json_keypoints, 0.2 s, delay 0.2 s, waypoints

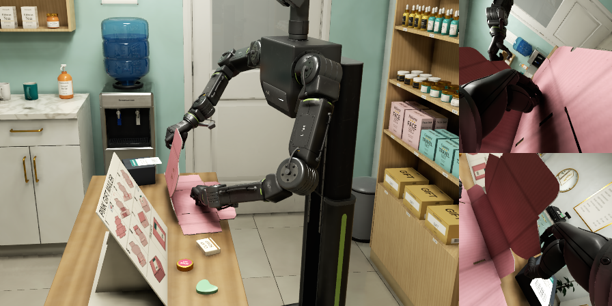R 413 -260 149, 33 2 -94, 85 43 31, 15, tips 14 20 90, 14 59 92, 5 37 63, -8 33 56, -18 33 50. L 368 -51 9, 19 -50 -85, 9 87 -49, 0, tips 12 -43 99, 19 -52 105, 6 -49 105, -8 -36 49, -19 -35 44. Base. Camera 802 1561 768, -30 -90 -32, -95 31 1
{"right": {"points": [372.7, -262.8, 262.5, 397.6, -268.0, 143.9, 427.6, -252.9, 154.8], "thumb": [13.7, 19.8, 90.1], "index": [14.0, 58.6, 91.6], "middle": [5.3, 36.8, 62.8], "ring": [-8.2, 33.3, 55.7], "little": [-17.8, 32.7, 49.8]}, "left": {"points": [345.6, 8.4, 110.4, 368.9, -42.5, 3.8, 367.1, -59.9, 13.6], "thumb": [12.3, -43.2, 99.5], "index": [19.3, -52.2, 105.1], "middle": [5.6, -48.6, 104.9], "ring": [-8.3, -36.0, 48.6], "little": [-18.5, -34.5, 44.4]}, "base": [0.0, 0.0, 0.000]}

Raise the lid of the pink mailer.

{"right": {"points": [353.2, -264.5, 258.4, 381.3, -266.1, 140.4, 410.4, -250.2, 152.4], "thumb": [13.8, 19.9, 90.6], "index": [13.9, 56.4, 90.0], "middle": [5.3, 36.9, 62.9], "ring": [-8.4, 33.5, 55.2], "little": [-17.5, 32.4, 50.2]}, "left": {"points": [344.9, 5.5, 96.5, 368.4, -42.8, -11.3, 366.6, -60.4, -1.9], "thumb": [13.2, -36.4, 102.5], "index": [19.1, -46.9, 104.3], "middle": [5.3, -47.2, 103.9], "ring": [-8.4, -35.6, 47.8], "little": [-18.1, -34.7, 43.7]}, "base": [0.1, -0.1, 0.000]}
